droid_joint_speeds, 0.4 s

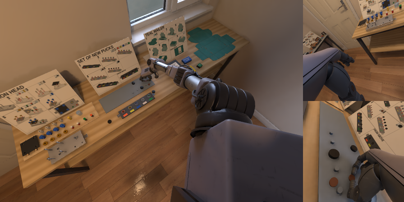R joints 10 47 43 88 -46 -67, 382 -655 3, 0 0 -100, 98 17 0, 5, tips 16 31 108, 22 58 109, 5 44 67, -11 40 59, -27 38 54. L joints -29 19 141 8 -74 16, 321 309 187, 0 0 -100, -100 0 0, 96, tips 15 12 123, 26 -105 124, 5 -106 125, -16 -106 122, -40 -102 103. Torso joints 612. Base. Camera 176 -61 865, 11 -43 -89, -97 -25 0

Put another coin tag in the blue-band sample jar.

[-0.15, 0.05, 0.23, -0.02, 0.05, 0.20, 1.00, 0.000, 0.000, 0.000, 0.000, 0.000, 0.000, 0.000, 0.003, -0.001, 0.000, 0.000, 0.000, 0.000, 0.002, -0.002, 0.00, -0.01, 0.00, 0.00, 0.00, -0.01, 0.00, 0.000, 0.000, 0.000, 0.000, 0.000, 0.000, 0.000, 0.000, 0.000, 0.000, 0.000, 0.000, 0.000, 0.000, 0.000, 0.000, 0.000, 0.000, 0.000]
